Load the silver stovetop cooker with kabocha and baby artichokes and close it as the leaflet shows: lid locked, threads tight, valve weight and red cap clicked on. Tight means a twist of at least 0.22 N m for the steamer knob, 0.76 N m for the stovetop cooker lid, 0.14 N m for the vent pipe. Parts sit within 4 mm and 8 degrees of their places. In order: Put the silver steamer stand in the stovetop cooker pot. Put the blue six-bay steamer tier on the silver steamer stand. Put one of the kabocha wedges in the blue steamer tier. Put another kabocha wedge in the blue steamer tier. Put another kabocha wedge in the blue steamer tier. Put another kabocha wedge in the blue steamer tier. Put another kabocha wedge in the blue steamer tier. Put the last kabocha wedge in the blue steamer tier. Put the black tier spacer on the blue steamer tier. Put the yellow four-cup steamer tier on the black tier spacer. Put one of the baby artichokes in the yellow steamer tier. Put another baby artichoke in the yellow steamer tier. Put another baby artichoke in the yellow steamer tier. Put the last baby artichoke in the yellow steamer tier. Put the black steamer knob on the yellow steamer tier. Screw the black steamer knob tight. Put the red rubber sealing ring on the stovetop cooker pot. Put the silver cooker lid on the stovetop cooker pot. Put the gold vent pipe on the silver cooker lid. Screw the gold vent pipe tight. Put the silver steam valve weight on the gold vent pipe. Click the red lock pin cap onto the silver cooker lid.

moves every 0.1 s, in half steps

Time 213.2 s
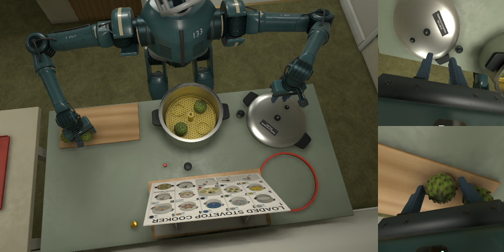C570 R387787339500600500420500440071e361713407 L592736361499600500401499486034e627700425

hold
hold
hold
hold
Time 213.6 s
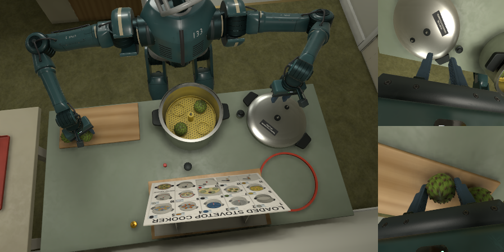C570 R387787339500600500420500440054e361713407 L592736361499600500401499486034e627700425

hold
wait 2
R500478500
R502452500
R514422500
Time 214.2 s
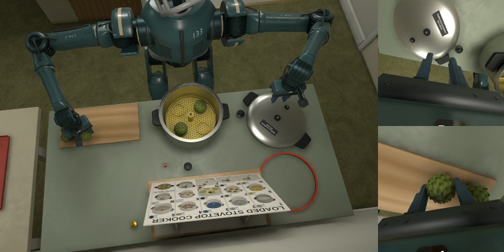C570 R387783339500600500420500440053e360713408 L592736361499600500401499486034e627700425

R532406500
R564402503500498500500
R593410502500496500500
R611422503502494500500e516466442 Le500502500
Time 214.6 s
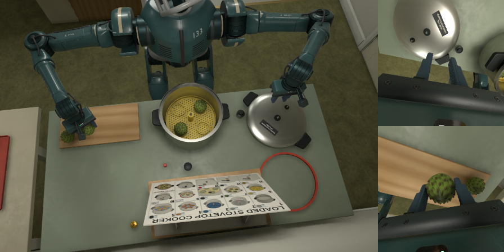C570 R399763340500600499421499439053e361711404 L592736361499600500401499486034e627700425

R619434504502492500500e522456430
R623442504500492500500e531452423
R628448507500492498500e541450417
R628454505500492498500e552446414
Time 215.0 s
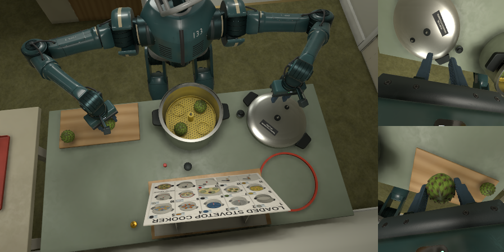C570 R425750341499600500424499434053e368701388 L592736361499600500401499486034e627700425

R631456504500492498500e564446412
R632460506500492498500e578444414
R632464506500492498500e590448417
R635468504500492500500e601450421
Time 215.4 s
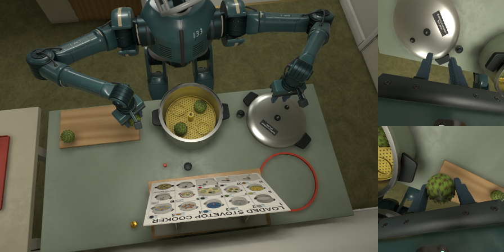C570 R453741342499600500429499430053e383689370 L592736361499600500401499486034e627700425

R637472504500492498500e610454430
R637474504500492498500
R637478504500492498500
R637484504500492498500
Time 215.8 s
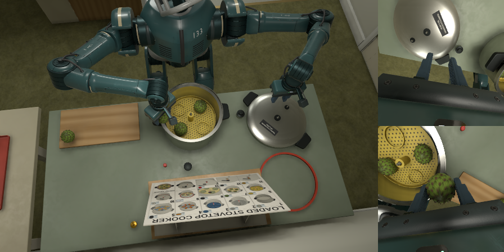C570 R481736343499600500433500426053e408680356 L592736361499600500401499486034e627700425

R637490504498494498500
R635502502498494498500e630490479
R629516503e625498489
R603538502500496498500
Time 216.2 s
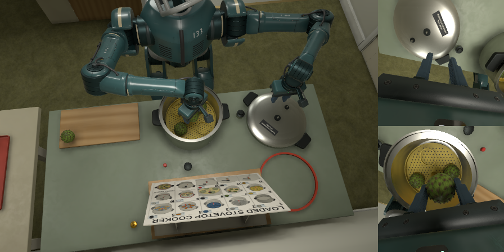C570 R509736344499600500436500423053e435678351 L592736361499600500401499486034e627700425

R571556499
R536572499
R512576498
R500564498
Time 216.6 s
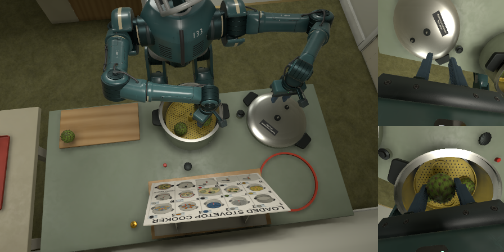C570 R519750344500600501437500423053e445685349 L592736361499600500401499486034e627701425

R498544498
R500522498
hold
hold
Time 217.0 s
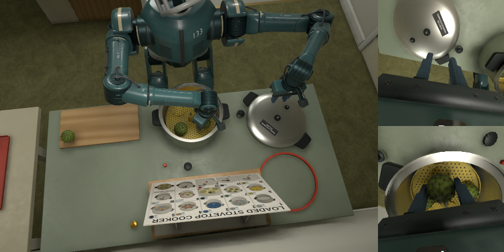C570 R519756344500600500437500423053e446688348 L592736361499600500401499486034e627701425

hold
hold
hold
R498500500
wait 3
R499526504
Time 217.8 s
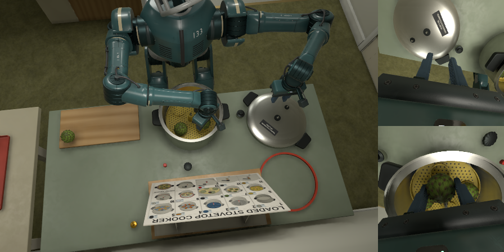C570 R519756344500600500437500423053e445688348 L592736361499600500401499486034e627701425

R499552506
R501566504500500502500
R502560502
R500542500
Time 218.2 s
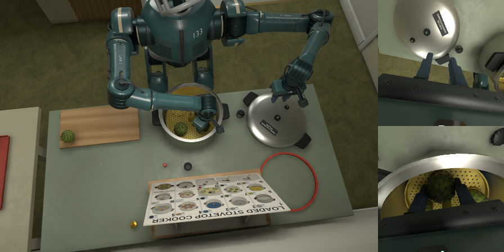C570 R519768345499600500437499423053e447694347 L592736361499600500401499486034e627701425

R498524500
R500508500
R500502500500500500515
hold
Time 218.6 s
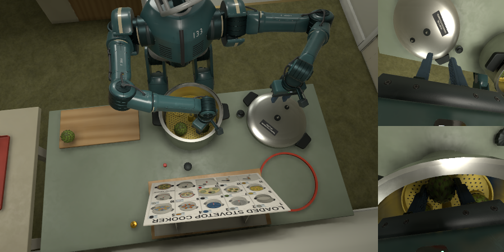C570 R519771345499600500437499423059e448695346 L592736361499600500401499486034e627701425

R500500500
hold
hold
hold
